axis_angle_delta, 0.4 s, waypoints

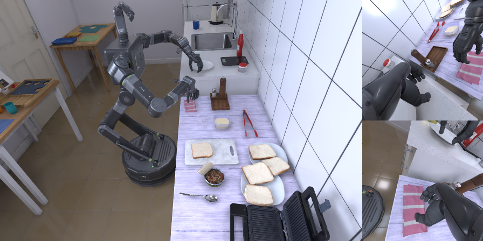R 409 -7 67, -15 -3 -99, 33 94 -8, 40, tips 15 19 124, 21 74 125, 4 75 126, -13 75 122, -28 77 109. L 440 200 203, 0 0 -100, -91 41 0, 40, tips 15 -19 124, 21 -74 125, 4 -74 125, -12 -75 121, -28 -76 109. Base. Camera 554 -1349 953, -13 77 -62, 99 11 -7

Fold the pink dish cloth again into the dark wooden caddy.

right position: -1.2 1.6 -0.3; rotation: 0.14 -0.31 0.94 23.6; thumb: 0.0 0.0 0.0; index: 0.0 0.0 0.1; middle: 0.0 0.1 0.0; ring: 0.0 0.0 0.0; little: 0.0 0.0 0.0
left position: 0.0 0.0 0.0; rotation: 0.40 0.56 0.73 0.1; gripper: 4.1; thumb: 0.0 0.0 0.0; index: 0.0 0.0 0.0; middle: 0.0 -0.1 0.0; ring: 0.0 0.0 0.0; little: 0.0 0.0 0.0
base: 0.0 0.0 0.0
